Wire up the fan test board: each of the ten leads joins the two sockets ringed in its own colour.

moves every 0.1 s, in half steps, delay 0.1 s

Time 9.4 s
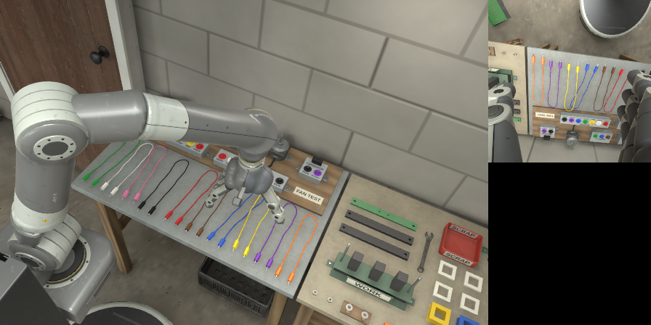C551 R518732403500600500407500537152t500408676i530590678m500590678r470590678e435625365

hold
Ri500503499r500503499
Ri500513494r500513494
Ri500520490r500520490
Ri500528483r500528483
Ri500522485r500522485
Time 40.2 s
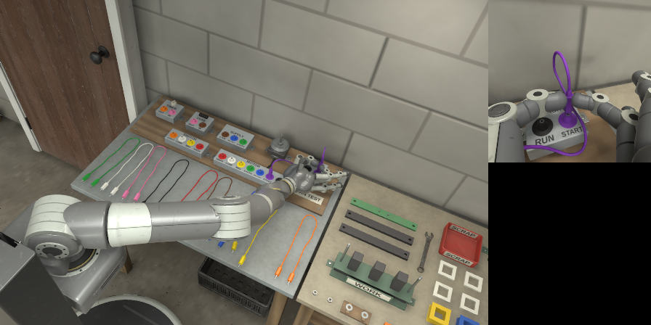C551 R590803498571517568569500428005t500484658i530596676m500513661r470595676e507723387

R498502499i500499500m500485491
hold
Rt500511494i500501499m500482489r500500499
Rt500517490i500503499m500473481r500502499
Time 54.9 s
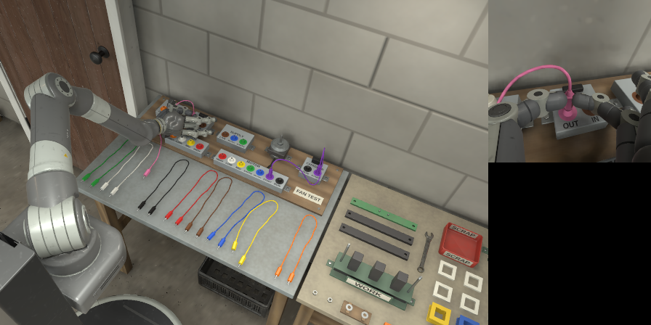C551 R469804558563533571575500434005t500484659i530595676m500513661r470595676e383704465

R494522493
R494524493
R494524493
hold
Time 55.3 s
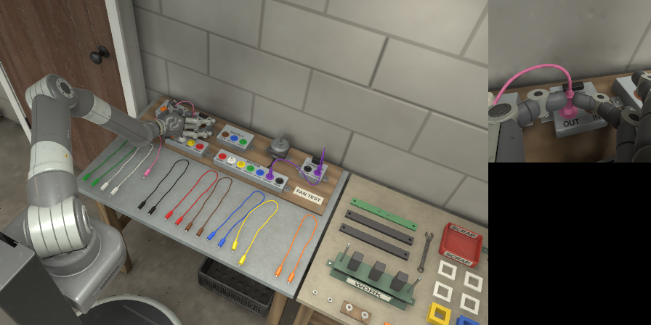C551 R469806558563533571575500434005t500484659i530595676m500513661r470595676e384705466

hold
R494512493
R494508493
hold
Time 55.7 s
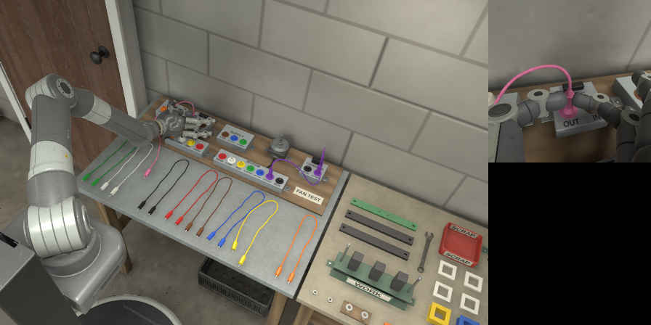C551 R469806558562533571575500434005t500484659i530595676m500513661r470595676e384705466

hold
hold
hold
hold
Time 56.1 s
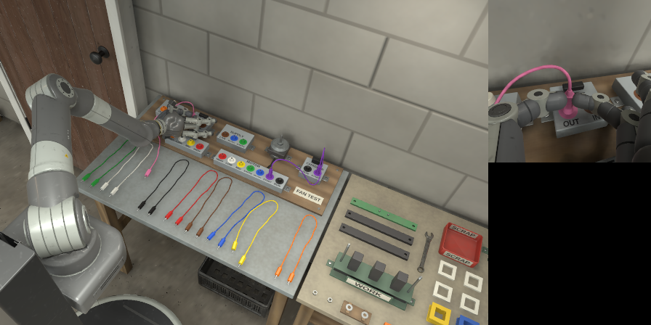C551 R469806558562533571575500434005t500484659i530595676m500513661r470595676e384705466

hold
hold
hold
hold
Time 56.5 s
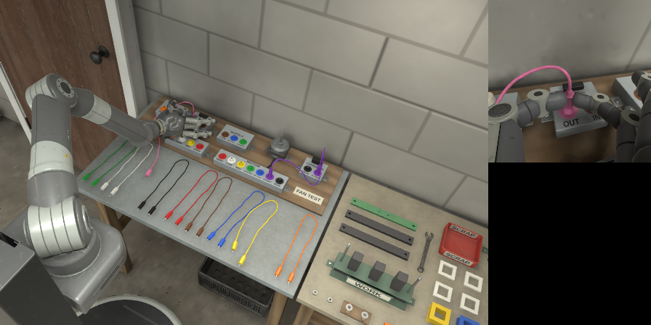C551 R469806558562533571575500434005t500484659i530595676m500513661r470595676e384705466

hold
hold
hold
hold
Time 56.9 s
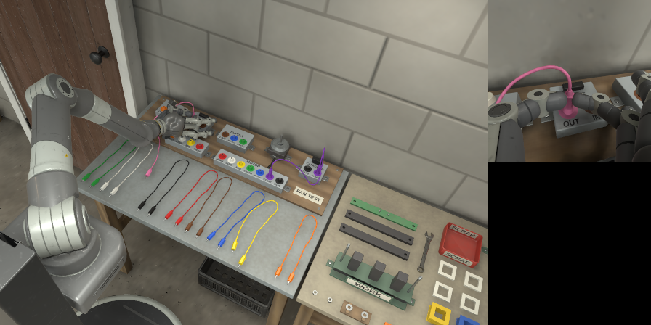C551 R469806558562533571575500434005t500484659i530595676m500513661r470595676e384705466

hold
R496504495t500512492m500480487e493500498
R498502499t500502499m500496498
Rt500499500m500501500
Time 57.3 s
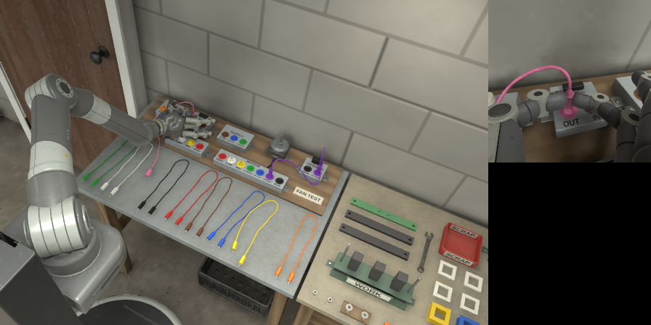C551 R469806558562534571575500434005t500484659i530595676m500513661r470595676e383705466

Rt500497500m500503500
R500502500t500496500m500504500
R500498500t500494500i500505497m500506500r500505497
R494492493t500496499i500515492m500504499r500517491
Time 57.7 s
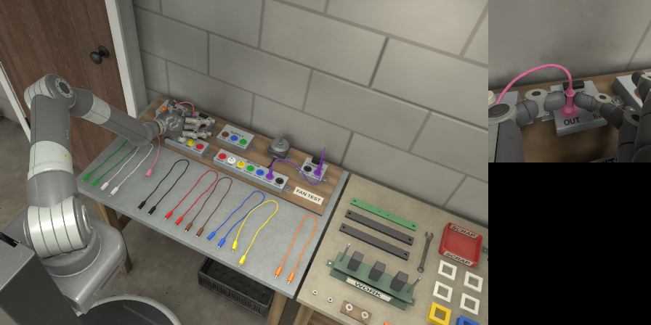C551 R469806558562534570575500434011t500481659i530595676m500516661r470595676e383705465

R487480485t500498499i500517491m500502499r500519489
R476454474i500521487r500518489
R466432460498500501500i500516489r500512491e465424470
R455418442484494509500i500511491r500510492e446396449
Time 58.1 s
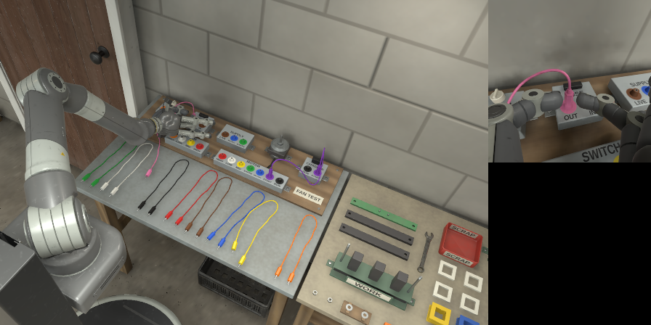C551 R465799553562534570575500434017t500479658i530616664m500519660r470616665e380699464

R450420427467492516500r500507494e449374431
R453444415459492518500i500503497e489368432
R457474414457490518500i500505496e527378442
R458492416456488521500r500501499e546390448
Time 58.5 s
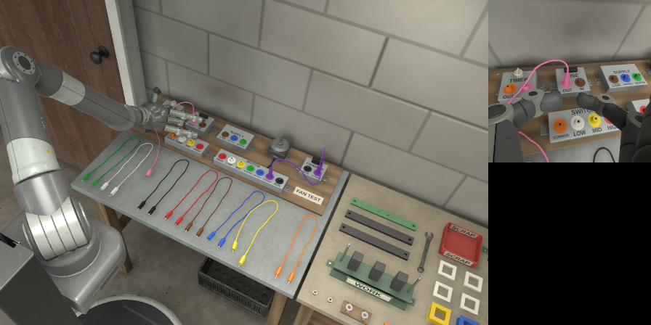C551 R454786537553556564580494440017t500479658i530621661m500519660r470624658e373673451

R455500415452488522500i500504497e556404449
R455508415448488523500i500501499
R454516417447486525500
R456532419445486526500
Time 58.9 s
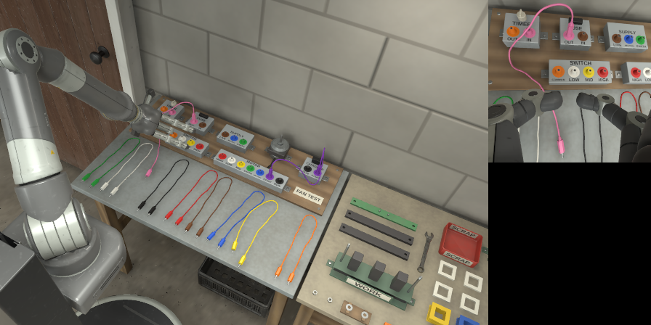C551 R444787518536582543586488451017t500479658i530625657m500519660r470624657e383653440

R456556419443486526500
R462580430445486526500i500502498e568524543
R473600449451488524500
R485602469462490519500
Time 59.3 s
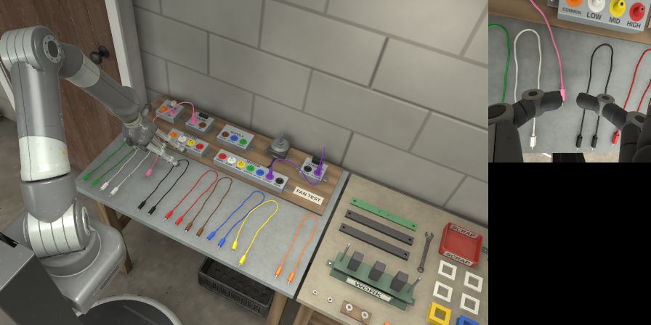C551 R434801501517598510593487465017t500479658i530623659m500519660r470625657e396651442

R491588484479494512500
R496558493
R499526496
hold
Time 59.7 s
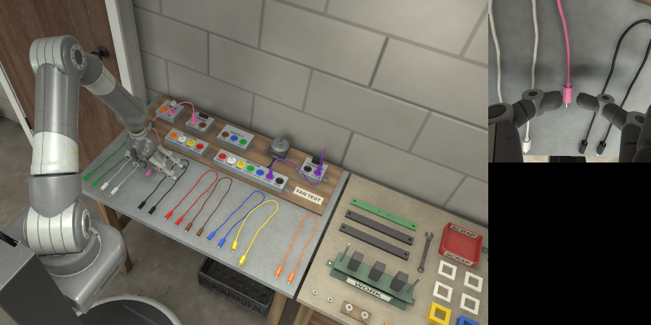C551 R432817498510599497595490470017t500479658i530623659m500519660r470625657e403664454

R500500500500500500500
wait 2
R502512499500498500500
R502524499500496500500
R502526499
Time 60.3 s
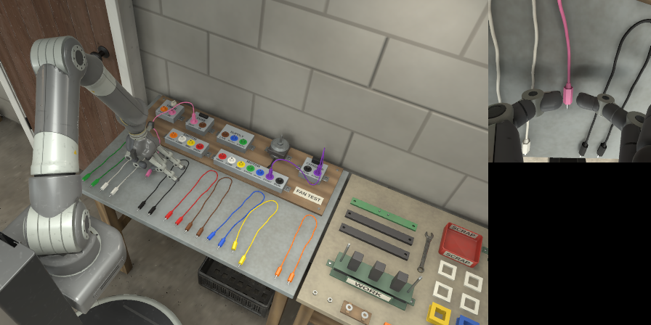C551 R432819498510599497595490471017t500479658i530623659m500519660r470625657e403665455

R500518500
R499510498
R500504500
R500502500
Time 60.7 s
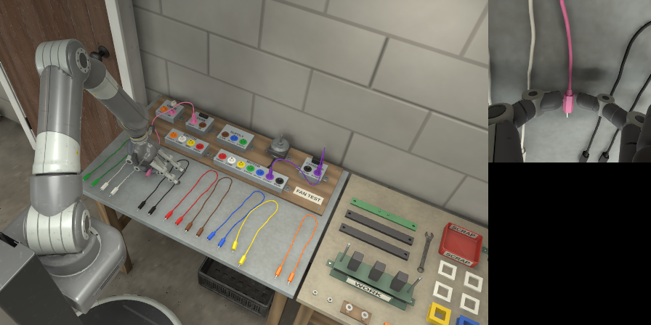C551 R432823498510599497595490472017t500479658i530623659m500519660r470625657e404668457

hold
hold
Rt500504500i500502498m500495500
Rt500505500
Rt500505500m500495500
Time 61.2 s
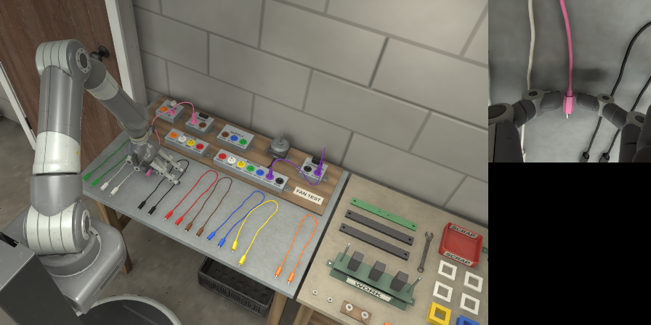C551 R432823498510599497595490472016t500479658i530623659m500518660r470625657e404668457

Rt500504500m500494500
Rt500501500m500494500
Rt500500499m500496498r500499501
Rt500501498i500500499m500496496r500496503
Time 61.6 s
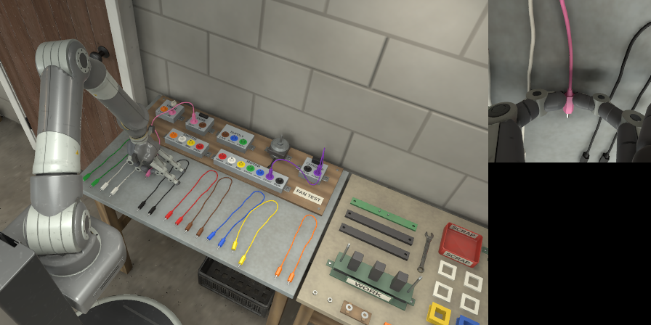C551 R432823498510599497595490472007t500483658i530622660m500513661r470625657e404668457

Rt500504498i500499501m500494496r500495504
Ri500499501m500495498r500495504
Ri500500499r500494505
Ri500499500
